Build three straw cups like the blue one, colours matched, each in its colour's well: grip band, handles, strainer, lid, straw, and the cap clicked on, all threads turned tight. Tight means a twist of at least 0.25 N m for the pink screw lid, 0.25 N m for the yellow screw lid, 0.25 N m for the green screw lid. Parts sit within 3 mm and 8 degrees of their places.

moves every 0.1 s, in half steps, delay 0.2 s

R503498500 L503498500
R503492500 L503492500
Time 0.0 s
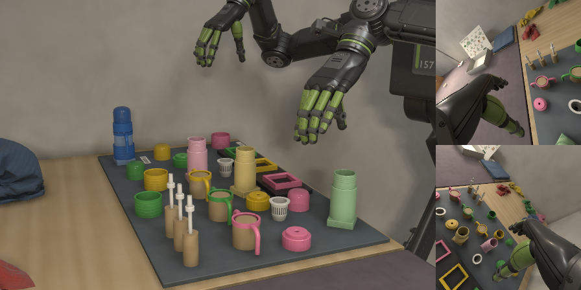C517 R503539571501600500425501434096t515488623i521606624m504606625r487607622l472604602e545539640 L544558470501600500575500567096t515512623i521394624m504394625r487393622l472396602e626518442

R503478500e500482500 L503478500e499482501
R503462500e500466500 L503462500e499464501
R503448500e499452501 L503450500e499454501
R504450498e499452501 L503452500e499458501
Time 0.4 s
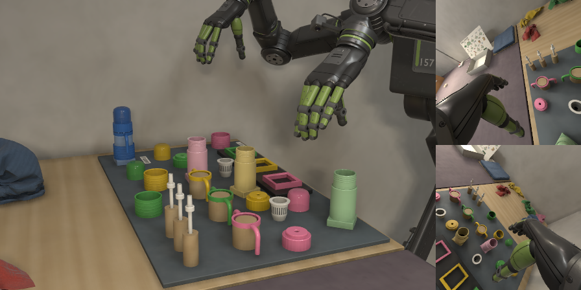C517 R503536571501600500425501434096t515488623i521606624m504606625r487607622l472604602e544537640 L544555470501600500575500567096t515512623i521394624m504394625r487393622l472396602e626517443

R503452500e500458500 L503454500e499458501
R503456500e501462499 L503458500e499458501
R503462500e501468499 L503464500e499460501
R504474501e504478498 L504474501e500470500
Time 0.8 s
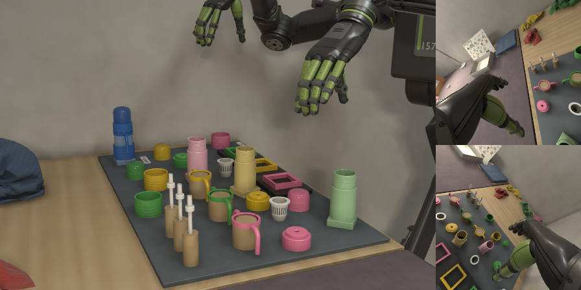C517 R503524571501600500425501434096t515488623i521606624m504606625r487607622l472604602e544524640 L544543470501600500575500567096t515512623i521394624m504394625r487393622l472396602e626505443

hold
hold
hold
hold
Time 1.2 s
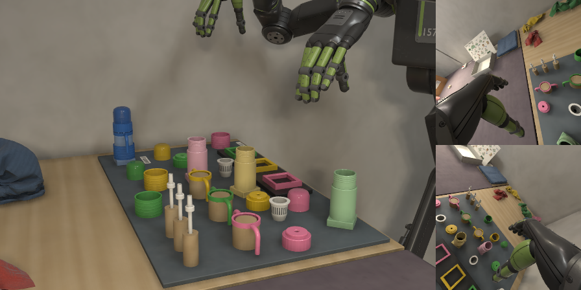C517 R503522571501600500425501434096t515488623i521606624m504606625r487607622l472604602e545521640 L544541470501600500575500567096t515512623i521394624m504394625r487393622l472396602e626500442

hold
B500500497
B503501487
B506501471
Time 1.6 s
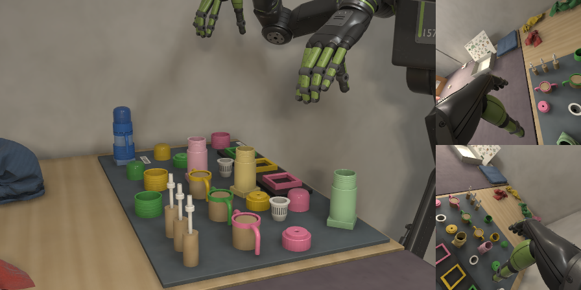C517 R503522571501600500425501434096t515488623i521606624m504606625r487607622l472604602e545521640 L544540470501600500575500566096t515512623i521394624m504394625r487393622l472396602e626501442

B509501455
B511502443
B512502436
R504498498 B513502434
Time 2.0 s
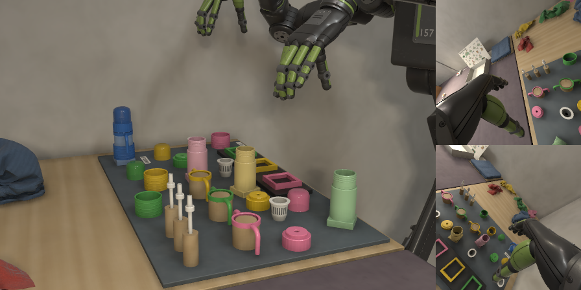C517 R504522586501600500417501444096t515488623i521606624m504606625r487607622l472604602e554521649 L532540481501600500583500556096t515512623i521394624m504394625r487393622l472396602e610501443

B513502437
B511502445
L503498497 B508501459
B505500474
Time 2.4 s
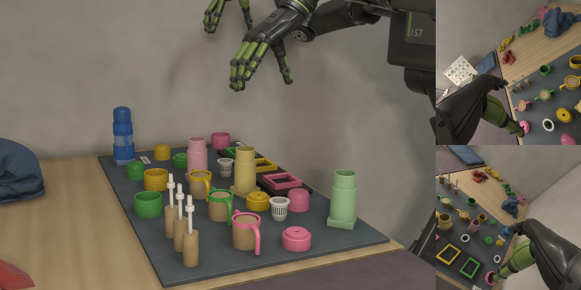C517 R508522606501600499409501459096t515488623i521606624m504606625r487607622l472604602e567521658 L518540498501600499591500541096t515512623i521394624m504394625r487393622l472396602e591501446

hold
hold
hold
hold
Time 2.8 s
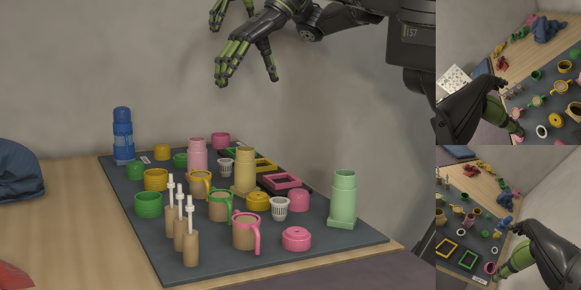C517 R511522614501600499406501465096t515488623i521606624m504606625r487607622l472604602e574522663 L513540505501600499593500535096t515512623i521394624m504394625r487393622l472396602e580501450

hold
hold
hold
hold
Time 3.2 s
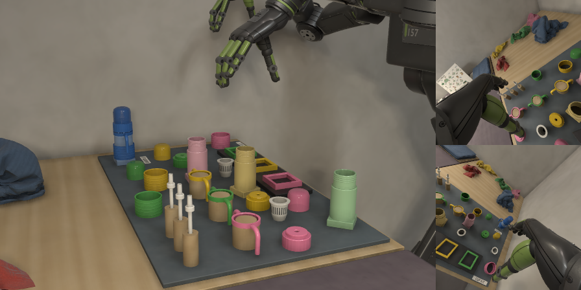C517 R511522614501600499406501465096t515488623i521606624m504606625r487607622l472604602e574521663 L513540504501600499593500536096t515512623i521394624m504394625r487393622l472396602e580501450

hold
R498502485500496500500t500506501i500494501m500493500r500493500l500495503 L502502483500504500500t500494501i500506501m500507500r500507500l500505503
R488510468500492500500t500512501i500488501m500488500r500488500l500491505 L502512464500508500500t500489501i500512501m500512500r500512500l500509505
R480528450500484500500t500513501i500486501m500488500r500488500l501491504 L501538448501512501500t500487501i500514501m500512500r500512500l501509504
R475548438500478500500t500512500i500489500m500488500r500488500l501490504 L501564439501518501500i500507500m500506500r500506500l501506503
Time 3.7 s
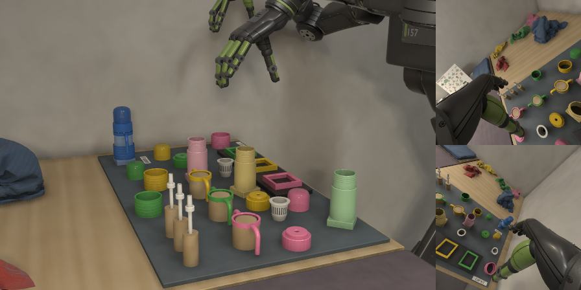C517 R511522613501600499407501464096t515489624i521604625m504605625r488605622l472603603e574521663 L513541503501600499594500534096t515511624i521396625m504396625r487395622l472397603e581501449

R471562434500474503500t500508500i500495500m500493500r500494500e481498491 L501580436500522500500t500489501i500504501m500503500r500506500l500505502
R471566434500470503500t500511500i500496500m500497500r500494500l500495502e466534472 L501586439500526500500t500496500i500503500m500505500
R469570432499468501500t500505500i500496500m500496500r500496500l500496501 L500588443501526501500t500489500i500505500m500503500r500504500
R469570432499466501500t500502500i500496500m500495500r500496500 L500590446501526501500t501477498i500512500m500506500
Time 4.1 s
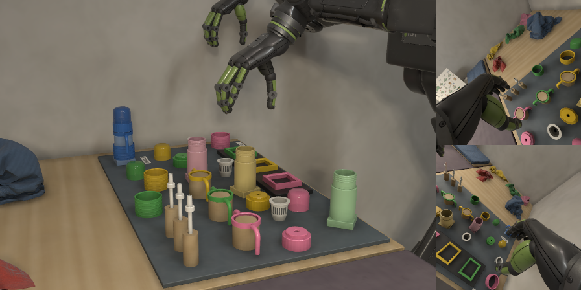C517 R505532601501600500413501450069t515505624i521588626m504589625r488589622l473591608e572516663 L513553491501600500598499522074t515496625i521409626m504407625r488407622l472407608e589508439

R474572434499464501500t501513499i500493500m500495500l500498500 L500594452501526501500t500498500i500500499m500502500
R475570435499466501500t499500500i500500499m500499500 L500594457500526503500t500510500
R475570438501466501500t500497500i500501500m500499500 L502594464500524503500i500494500m500499500
R474572439501466501500i500502500 L503590473500520500500i500497500
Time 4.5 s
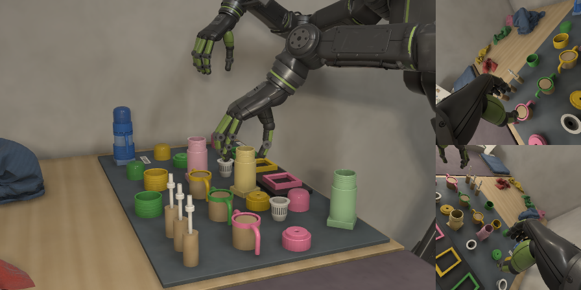C517 R497550584501600500432501427052t516516624i521582626m504584625r488585622l473586609e561532650 L512577478501600500600499499054t515483625i521416626m504412625r488411622l472409608e599519432

R474572439499468501500 L501570484500514500500i500499500
R475574441499470501500 L501548493501508501500
R477572445500472503500 L501522499
R480568453500476503500 L503504500
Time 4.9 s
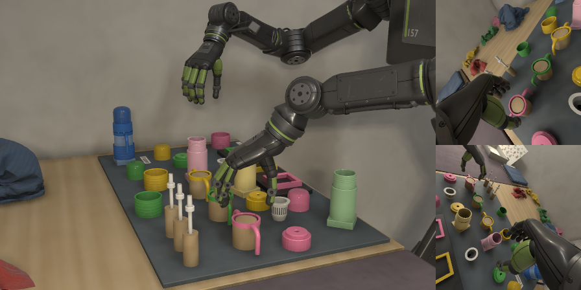C517 R492565572501600500450501414059t515510624i521584625m504584625r488585622l473586609e556539640 L512594473501600500599499486068t515494625i521412625m504412625r488411622l472409608e600525433

R487554467499484501500
R493536481500490500500
R500516492
hold
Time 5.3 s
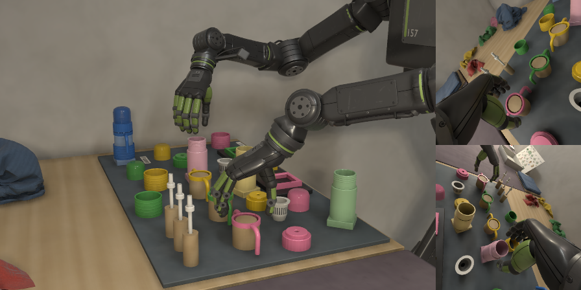C517 R487580562501600500466500406059t515510624i521584625m504584625r488585622l473586609e552544629 L512597473500600501599500485068t515494625i521412625m504412625r488411622l472409608e601526433

R503498500
hold
hold
hold
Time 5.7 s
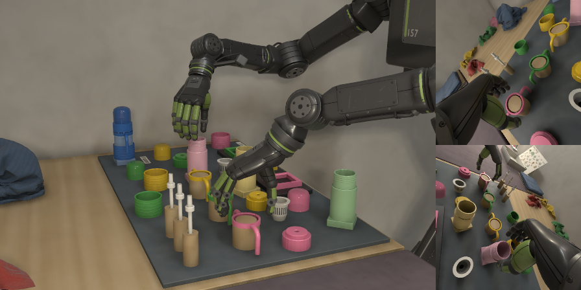C517 R486582561500600500467500405059t515510624i521584625m504584625r488585622l473586609e552545627 L512597473500600500599500485068t515494625i521412625m504412625r488411622l472409608e601526433

R503496500
R504494498 L503496500
hold
R503496500
hold
L503498500
R501506501t500505500i500495500m500495500r500495500l500496500
R499520501
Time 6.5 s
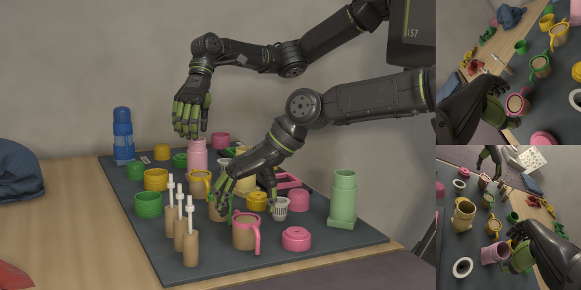C517 R487582561500600500467500405059t515510624i521584625m504583625r488585622l473586609e552545628 L512597473500600501599500485068t515494625i521412625m504412625r488411622l472409608e601526433

R500530500t500505500i500495500m500495500r500495500l500496500
R501532499t500504500i500495500m500495500r500495500l500496500
R501526499t500504500i500495500m500495500r500495500l500496500
R503514500t500504500i500495500m500495500r500495500l500496500
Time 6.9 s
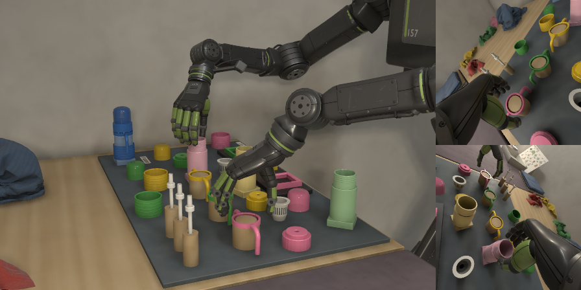C517 R486587561501600500467500405048t515515624i521579625m504578625r488579622l473581609e552546627 L512597473500600500599500485068t515494625i521412625m504412625r488411622l472409608e601526433

R503504500t500504500i500495500m500495500r500495500l500496500
Rt500502500i500499500m500499500r500494500l500493500
Rt500510498i500495499m500498499
Rt501518496i500492498m500496498
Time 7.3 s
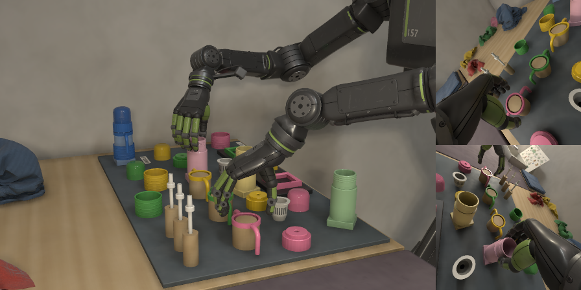C517 R486590561500600500467500405042t515517625i521574626m504573626r488573622l473576609e553548626 L512597473500600501599500485068t515494625i521412625m504412625r488411622l472409608e601526433

Rt501520496i500490498m500495498
Rt502520496i499489498m500493499r500498500l500498500
Ri499488498
R501488501
R501468501m501493498
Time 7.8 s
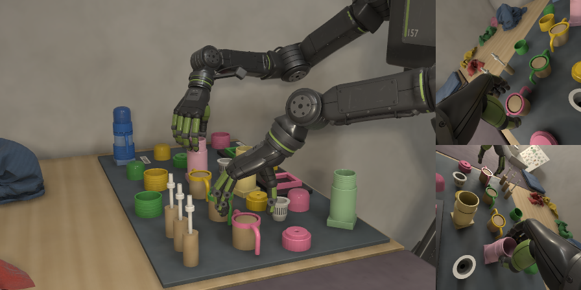C517 R486590561500600500467500405039t515520624i521574625m504574625r488568622l472570609e553548626 L512597473500600500599500485068t515494625i521412625m504412625r488411622l472409608e601526433

R508440497
R522416493
R542410489500498500500
R560414487
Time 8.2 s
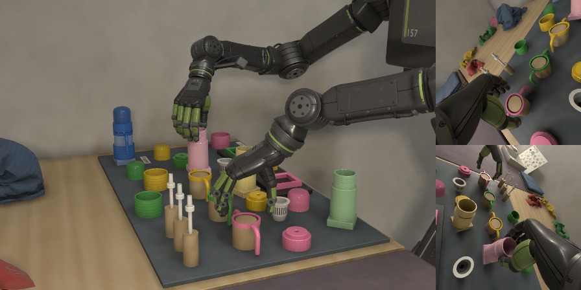C517 R488579561500600500467500405039t516520624i521574625m504573625r488568622l472570609e552544629 L512597473500600501599500485068t515494625i521412625m504412625r488411622l472409608e601526433

R575426482500498500500
R585440480500498500500
R592452478
R598464477499496499500
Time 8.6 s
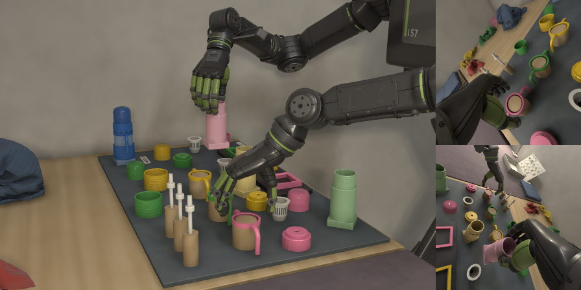C517 R501564558499600500468500405039t516520624i521574625m504573625r488568622l472570609e552542633 L512597473500600500599500485068t515494625i521412625m504412625r488411622l472409608e601526433

R602480476
R602498476501498499500
R595522478501498499500
R584546481
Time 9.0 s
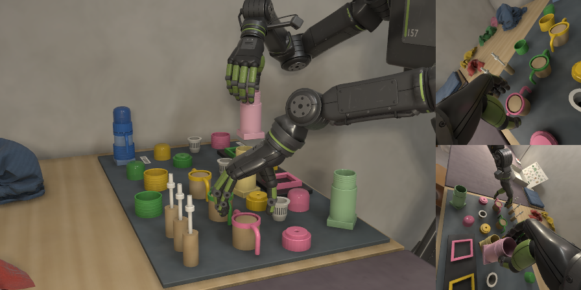C517 R525558552500600500470500405039t516520624i521574625m504573625r488568622l472570609e556542638 L512597473500600501599500485068t515494625i521412625m504412625r488411622l472409608e601526433

R561568485500498500500
R538584491500498500500
R520580496
R507560498t500519496
